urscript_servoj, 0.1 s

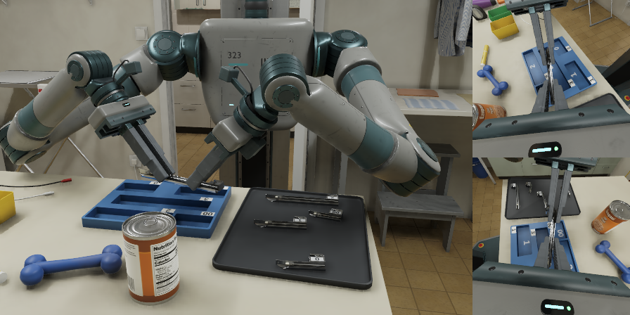R joints 37 55 -20 140 -95 84 3, 472 -193 92, 30 59 -75, 89 -46 -1, 12. L joints 63 9 -50 98 -88 94 -37, 508 -124 92, -31 -58 -75, -89 46 0, 12. Torso joints 587. Camera 1227 -36 387, -94 -2 -33, -2 100 -1
servoj([0.6464, 0.9538, -0.3465, 2.4352, -1.6554, 1.4640, 0.0540]) # right
rq_move(232) # right
servoj([1.0986, 0.1629, -0.8679, 1.7123, -1.5387, 1.6425, -0.6487]) # left
rq_move(232) # left
set_torso([0.587])

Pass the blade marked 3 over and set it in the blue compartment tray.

servoj([0.6470, 0.9539, -0.3463, 2.4352, -1.6535, 1.4641, 0.0532]) # right
rq_move(254) # right
rq_move(196) # left
